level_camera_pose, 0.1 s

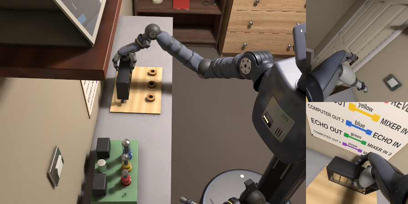R -132 1014 1095, -16 94 -31, -99 -14 8, 48, tips 15 15 124, 24 77 125, 6 77 125, -10 40 60, -21 40 54. L 78 842 318, -98 2 20, 20 13 97, 96, tips 15 12 123, 21 -106 124, 4 -106 125, -13 -107 122, -28 -104 102. Camera 1156, 0 75 66, 100 0 0
R467753524484594469401486508048t500500500i500500500m500500500r500500500l500500500 L519710330402502520520513597096t500500500i500500500m500500500r500500500l500500500

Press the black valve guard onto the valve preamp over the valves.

R468746516484594469401486507033t505550481i497473493m499476492r500500498l500500498 L520710329402502520520513597096
